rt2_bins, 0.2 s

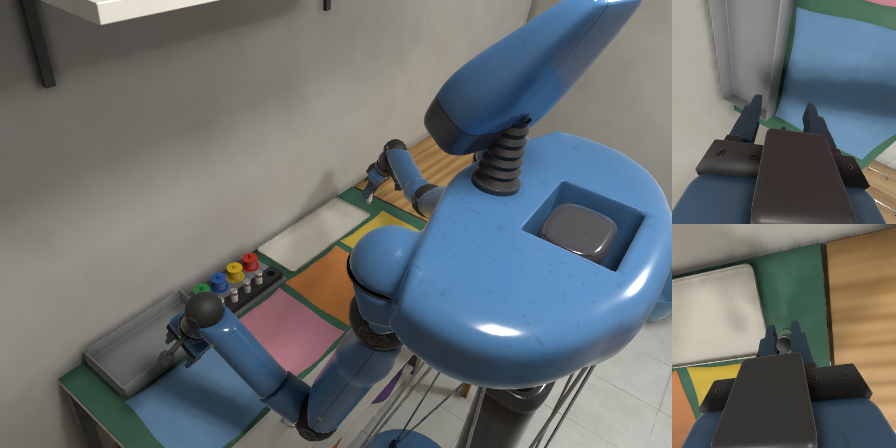R 641 -616 65, 37 0 -93, 0 -100 1, 21. L 522 311 134, 45 0 -89, -89 0 -45, 60. Base. Camera -190 759 1113, 46 -66 -60, -79 -61 7

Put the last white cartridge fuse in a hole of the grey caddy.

0 128 129 138 128 128 128 216 128 128 128 128 128 128 92 128 128 128
